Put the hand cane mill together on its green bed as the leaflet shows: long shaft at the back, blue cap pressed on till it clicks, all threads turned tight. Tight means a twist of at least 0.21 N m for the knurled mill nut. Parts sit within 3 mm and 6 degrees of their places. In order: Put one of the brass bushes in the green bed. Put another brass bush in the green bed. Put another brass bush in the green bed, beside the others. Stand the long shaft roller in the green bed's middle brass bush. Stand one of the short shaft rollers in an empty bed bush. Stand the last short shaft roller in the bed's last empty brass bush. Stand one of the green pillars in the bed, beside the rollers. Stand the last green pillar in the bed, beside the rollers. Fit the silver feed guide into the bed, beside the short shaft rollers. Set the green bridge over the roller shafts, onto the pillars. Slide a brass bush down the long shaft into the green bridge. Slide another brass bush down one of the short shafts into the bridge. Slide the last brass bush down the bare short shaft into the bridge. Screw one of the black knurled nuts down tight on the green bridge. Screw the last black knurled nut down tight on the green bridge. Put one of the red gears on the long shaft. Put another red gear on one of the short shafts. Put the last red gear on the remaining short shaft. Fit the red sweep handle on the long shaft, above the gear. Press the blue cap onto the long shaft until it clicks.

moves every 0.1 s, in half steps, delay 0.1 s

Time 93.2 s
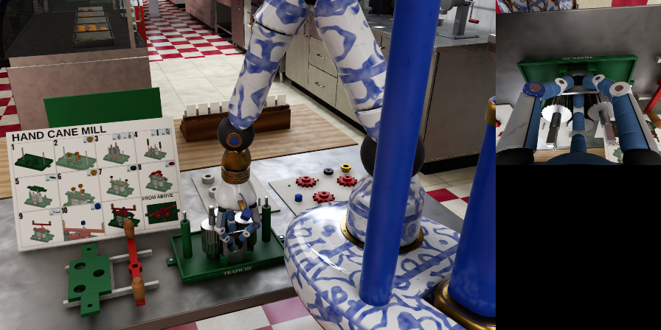C526 R492648460497600504403496524019t500483646i515508646m483510646e530512451

R502480499t500499500m501499500
R503472501
R501470502
R498470501
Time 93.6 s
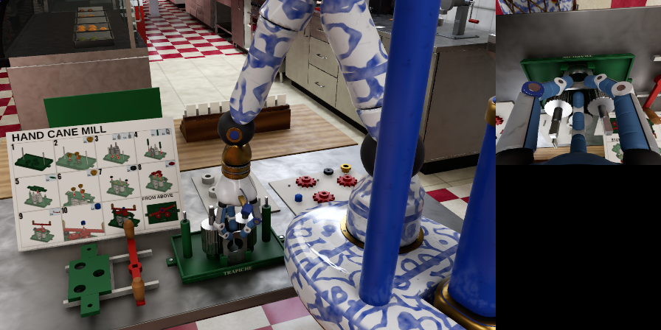C526 R492645460497600504403496524021t500482647i516509646m484509646e533511450

R499468498
R500468500
R500468500
R500470500
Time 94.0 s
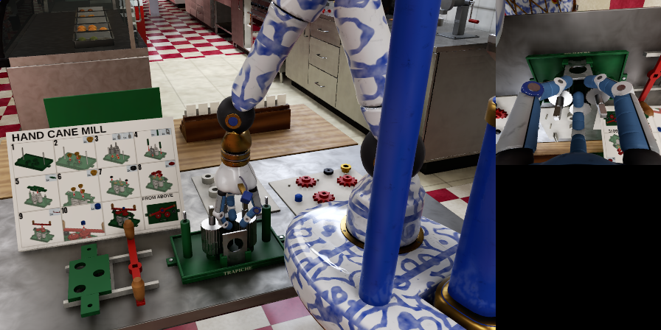C526 R492638460497600504403496524021t500482646i516509646m484509646e540508448

R500470500
R498468501t500494500i505503500m495503500
R497466499t500488500i510506500m490506500
R492468498500506500500t500484500i514508500m486508500
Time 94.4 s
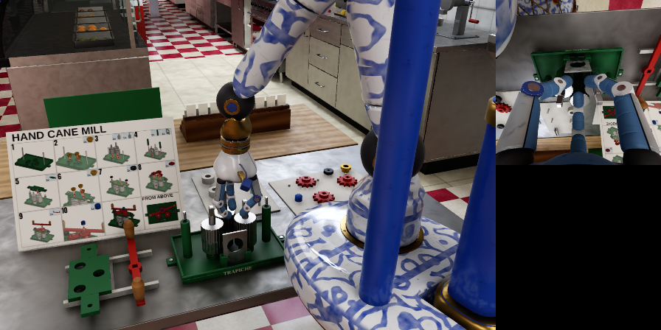C526 R492631460497600504403496524023t500480646i517510646m483510646e546506445

R482472498500512500500t500483500i516509500m484509500
R469480497499518498500t500483500i516509500m484509500
R458492495499524498500t500483500i516509500m484509500
R445502494500530500500t500483500i516509500m484509500
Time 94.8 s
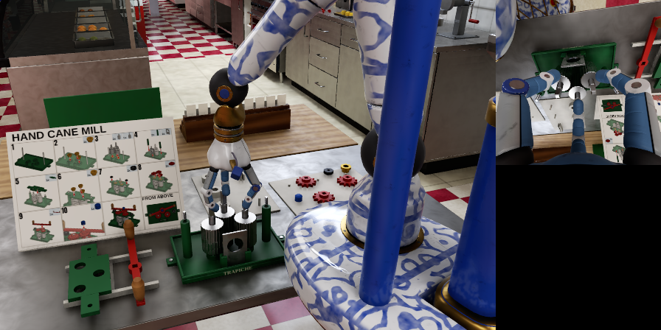C526 R488624459497600504406496533064t500459647i534520646m466520647e547505444

R433508495498536501500t500482500i516510500m484510500
R428514494498538501500t500482500i516510500m484510500
R427516492500540500500i512507500m488507500
R428516491500540500500e437528497
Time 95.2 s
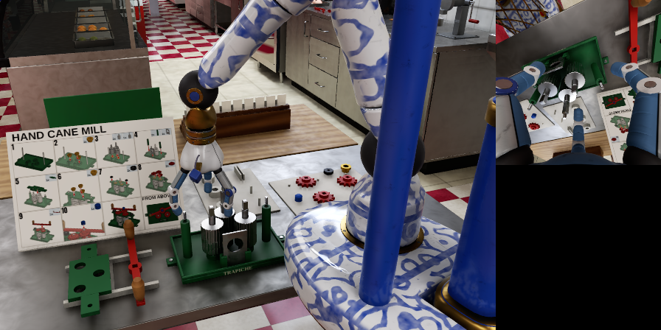C526 R474626458499600503417497556109t500436647i554531647m446531647e535509447

R427516492499538503500e439530493
R427516492499538503500
R428516494499540503500
R427516492499540503500
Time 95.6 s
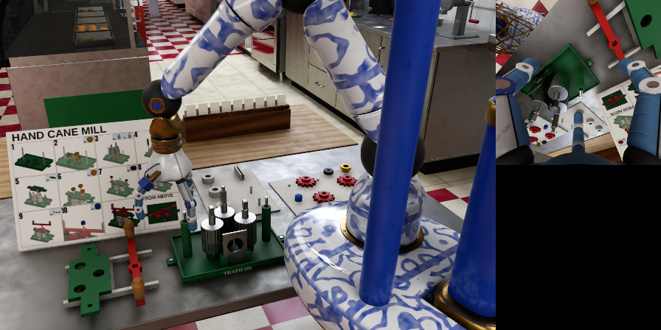C526 R458630456501600503438498578123t500431647i560535647m440535647e521516446

R427516492499538503500
R427516492499538503500
R428516494499540503500
R427516492499540503500
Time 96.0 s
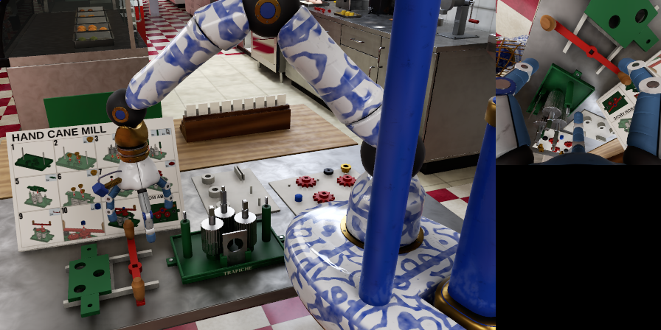C526 R442633454501600502465498594123t500430647i561535647m440535647e509526445

R427516492499540503500
R427518492499538503500
R428522494499538503500
R432530493499538503500
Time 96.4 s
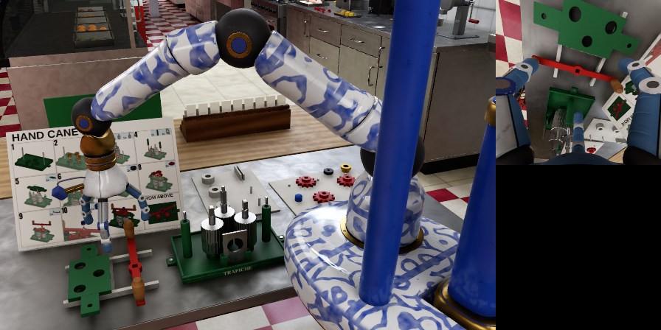C526 R428637452501600501491499600123t500430647i561535647m440535647e497539442

R438538494499538503500
R448546494499538503500
R457554498501536504500
R469556497501532504500
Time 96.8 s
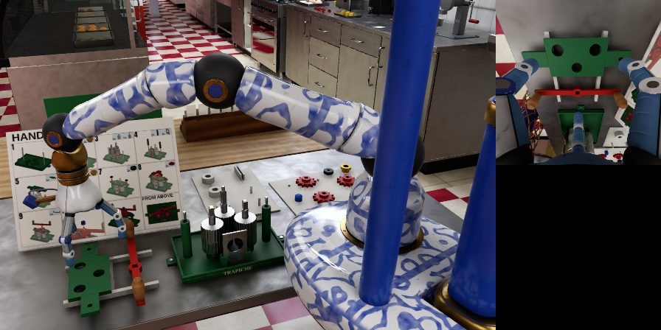C526 R413644450502600500521499598123t500430647i561535647m440535647e488556441

R480554499499524503500
R488546501499514503500
R496536501
R500522500
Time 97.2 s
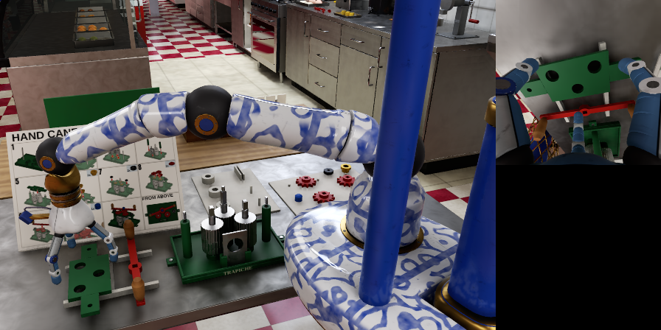C526 R407656449501600500542500591123t500430647i561535647m440535647e484569441

R500508500
hold
hold
R499512506
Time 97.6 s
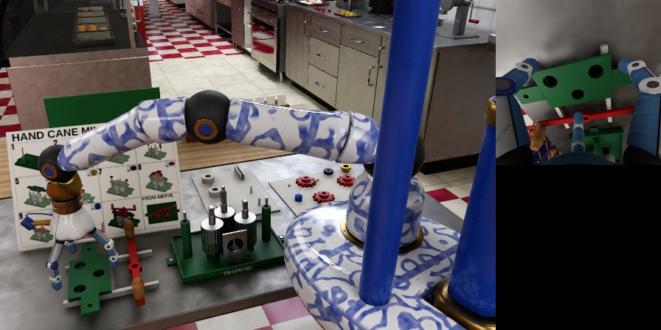C526 R407660449500600500543500590123t500430647i561535647m440535647e483571441

R500526510t500504500i498499500m501499500
R501532509t500510500i493496500m506496500
R499528503t500512500i490494500m509494500
R500518500i490494500m509495500
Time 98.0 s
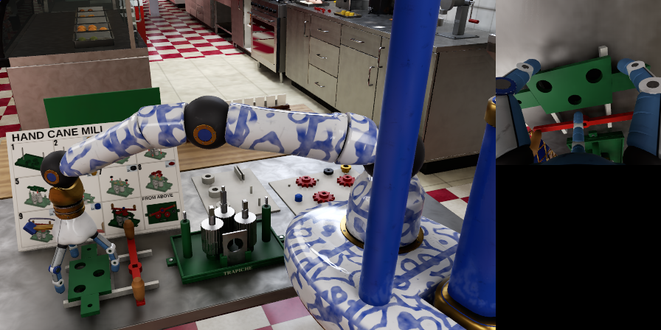C526 R407665451500600500543500590117t500435647i558534647m441534647e483574442

Rt500505500i490494500m499501500
Rt500496501i494497501m507496501
Rt500509501i480489499m523487499
Rt500521499i466481494m538479495
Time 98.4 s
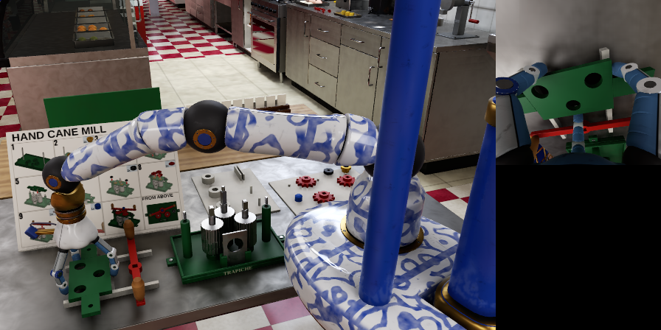C526 R407667451500600500543500590104t500442647i550529647m445532647e483576442

Rt500527497i462479491m539478492
Ri464483491m540478492
Ri465488492m541478491
Rt500522497i465489492
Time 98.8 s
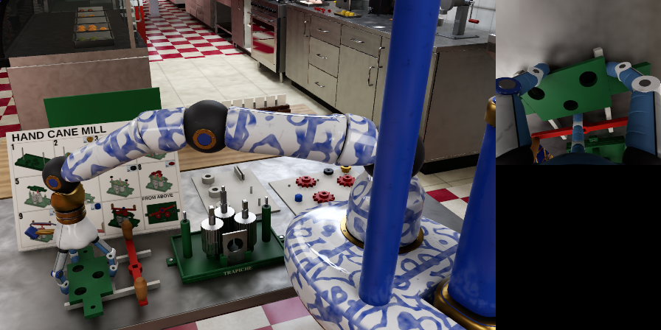C526 R407667451500600500543500590095t500445648i546521647m447529647e483575442

Ri465490492m541477491
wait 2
R502470499i464491492m540477492
R506436501500498500500
R518406505500480500500i464492492
R533390509499460498500
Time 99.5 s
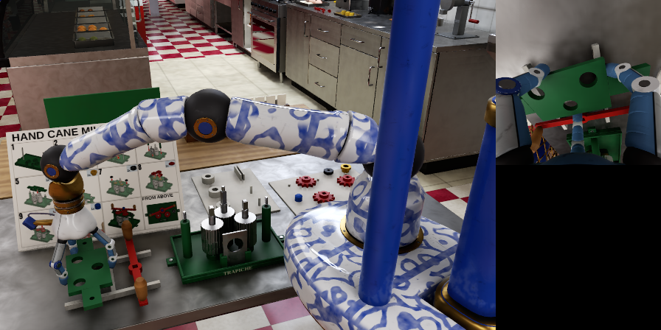C526 R408658451500600501540500592094t500446647i545522647m446529647e483570441

R556392518499448498500
R577404525499442498500i465492492m541478492
R597424528499440498500
R608444530501438497500
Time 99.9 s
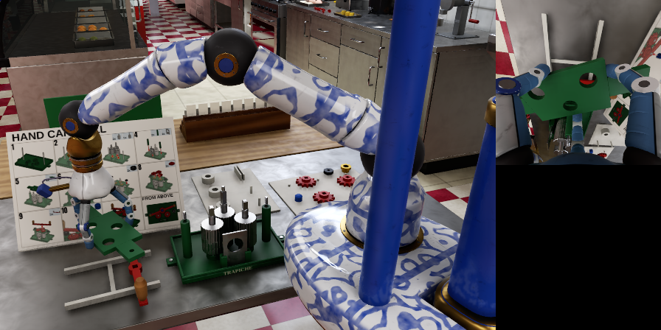C526 R419639454499600500506500600094t500446647i544523647m446529647e494544443

R615456533501438497500
R617460534501440497500
R617462534499440496500t500520498i465492492
R617464534499440496500
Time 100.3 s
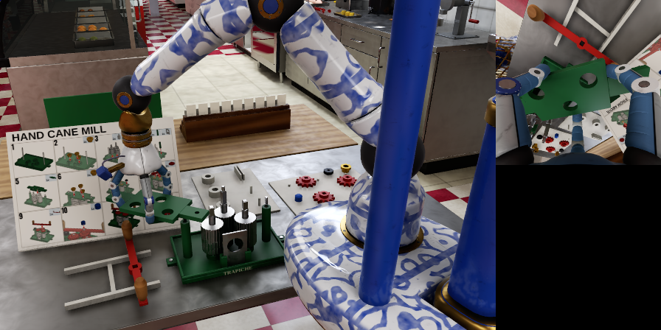C526 R446628462498600501455498589094t500446647i544524647m445529647e512523448

R617464534498440497500
R616466532498440497500
R604478528501446497500t499519498i466493492
R585494525501456497500
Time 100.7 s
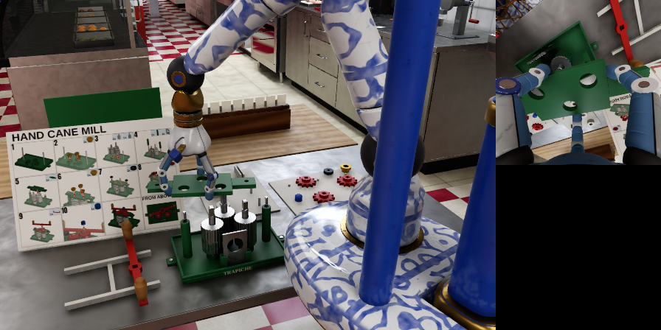C526 R471621470498600500420498560094t500447647i543524647m445529647e533511451

R556514518499470496500
R530526509499482496500
R511520502t499518498m543479492
hold
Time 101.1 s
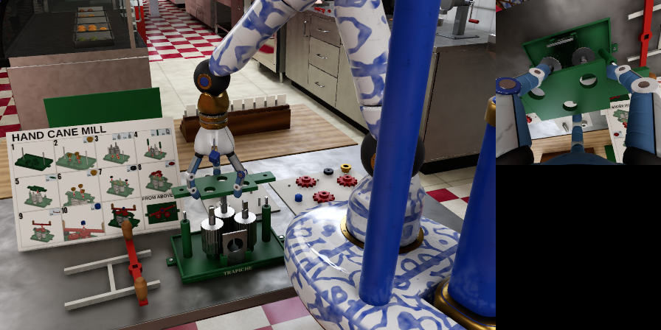C526 R482625473499600499410500543094t500447647i543525647m445529647e540508451

hold
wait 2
Rt499517499i467493492m544479492
R500500500
R502506499503504501500
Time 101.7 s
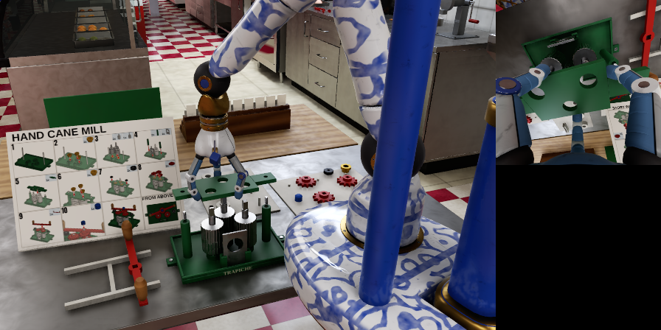C526 R482625473500600499410500543094t500447647i543525647m445529647e540508452

R501514497503506501500
R501522497
R500526500t499517498i467494492m544478491
R500528500t499517498
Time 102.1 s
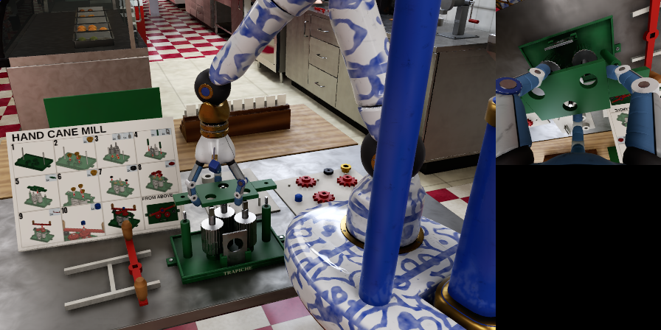C526 R482630472499600500411499546094t500446648i543525647m445530647e538509452

R502526499t499517498
R502518499t499516498m543479491
R502512499t499516498i468495492
R500508500t499516498m544478491
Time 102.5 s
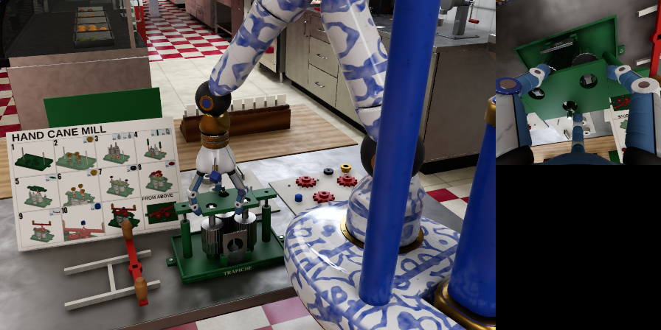C526 R482635472499600500411499545094t500447647i543525647m445530647e534511454

R500506500t499516499i468495493
R500504500t498516499
R501502502t498516499m543479492
R501500502t498516498i469495493m544479491
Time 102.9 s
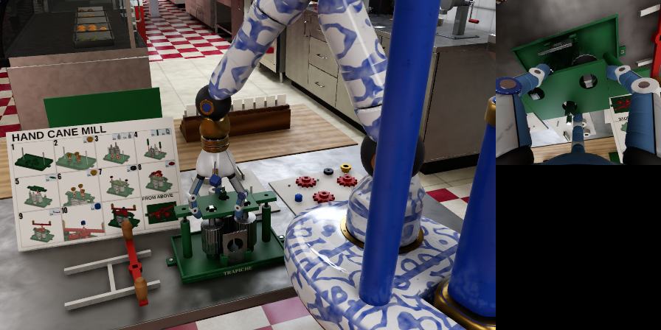C526 R482637472499600500411499545094t500446647i542525647m446530647e532512455

Rt498516499m544478491
Rt498516498i469496493m545478490
Rt498516499m544478491
R500504500t498516499
R500514500t498516499
R500520500t498515499
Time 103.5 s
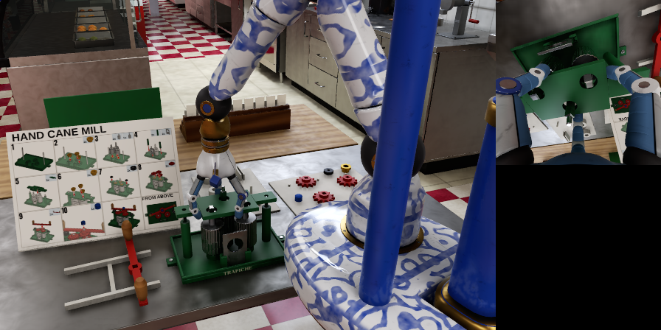C526 R482638472499600500411499545094t500446648i543525647m446530647e532512455

R502520499502500499500t498515499
R502516499t499508500i486496498m523488499
R502508499t500500499i500500501m501500500
Rt500499500i501501501m499500500
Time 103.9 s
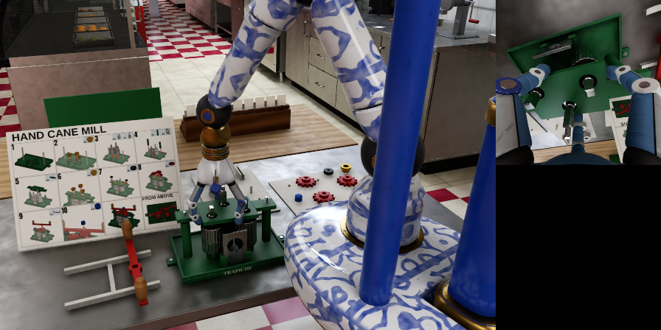C526 R482642472499600501411498545094t500446648i542525646m446530647e529514456

Rt500498500i501501500m499500500
Rt500498501i501501500m499500501
Rt500497500i502502500m499501501
Rt500492500i511507500m494504501
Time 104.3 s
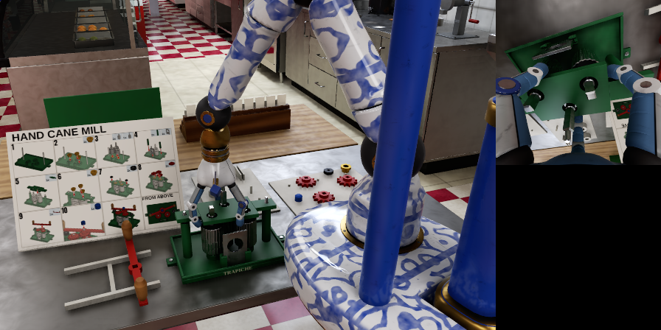C526 R482643472499600501411499545100t500443648i545526647m442532647e528514456

Rt500493499i512507500m495503500
Rt500495499i509505499m498502499
Rt500498499i503502499m502500499
R500500500m503499500
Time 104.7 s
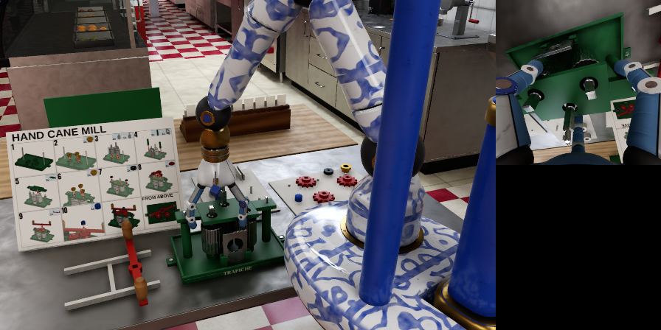C526 R482643472500600501411499545117t500436647i556533647m438535647e528514456

Rm503498500
Rm503498500
Rm503498500
hold
R500488500
R500468500
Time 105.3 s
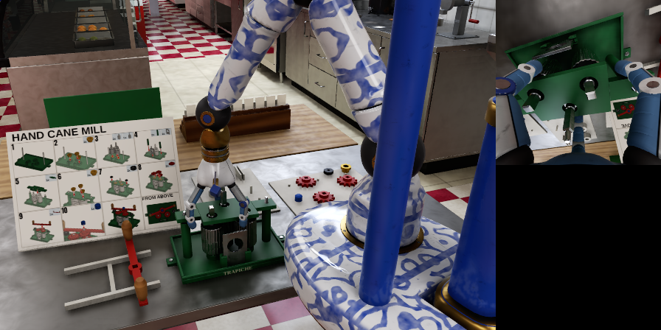C526 R482642472500600501411499545114t500435647i556533646m443533647e528514456

R500452500
R500448500
R500448500t500504500i495497500m504498500
R500448500t500510500i490494500m509495500
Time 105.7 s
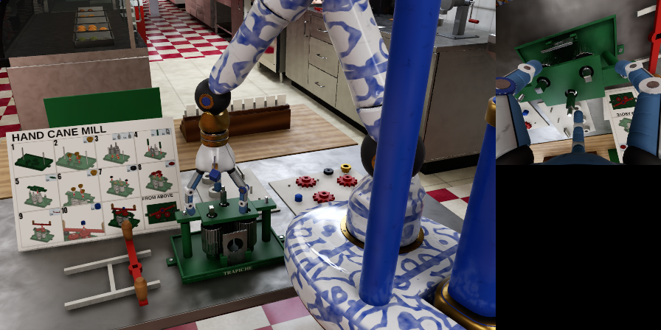C526 R482632472499600501411499545114t500436647i556533646m444533647e534511453

R508450504t500510500i489493500m510494500
R517456510t500508500i489493500m510494500
R536470521499504498500t500505500i489494500m510494500
R562492538499506498500t500504500i489494500m510494500
